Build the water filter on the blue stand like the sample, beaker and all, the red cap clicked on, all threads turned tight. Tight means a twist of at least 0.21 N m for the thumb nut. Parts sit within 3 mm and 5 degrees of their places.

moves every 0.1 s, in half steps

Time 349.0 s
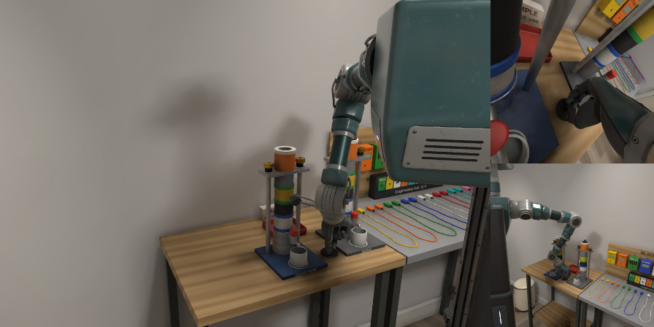C517 R560640500497600498544503590013t515531625i524561625m506559626r490540566l479539560e574521507

Rt500499500i500495500m500500499
Ri500495500
Rt500509498i499498499m500496498r500500499l500500499
Rt501517495i499497498m499492498r500500497l501500497
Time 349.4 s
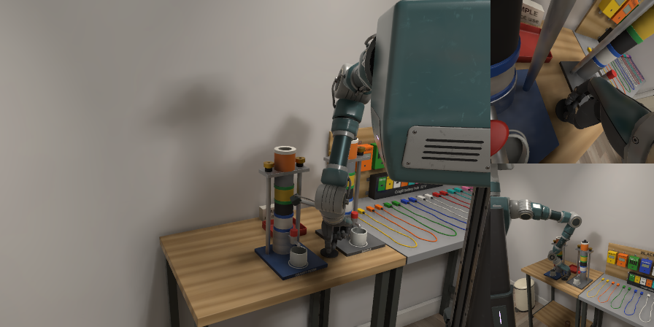C517 R560640500497600498544503590012t515530625i524557626m506558625r490540566l479539560e574521507

Rt501513497i499499499m500495499
R500494497t501512496i499496498m499494498r500500497
R500482497t501513496i499494498m500493497r500500497l501500497
R500466497t501514495i499493497m499492496
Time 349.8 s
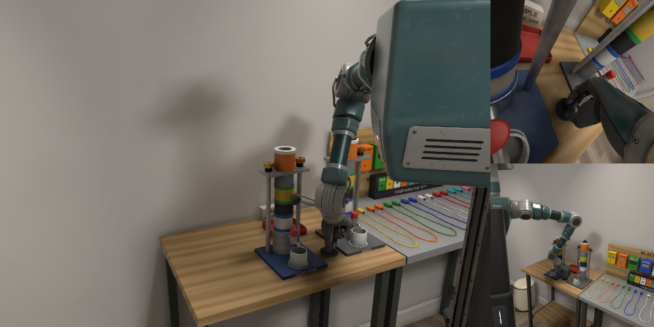C517 R560639500497600498544503590010t515534624i524559625m506557625r491540563l479539556e575520507

R501452496r499500497
R498438493t501513496r499500497l500500498
R496426492l500500498
R499422492r500501497l500500498
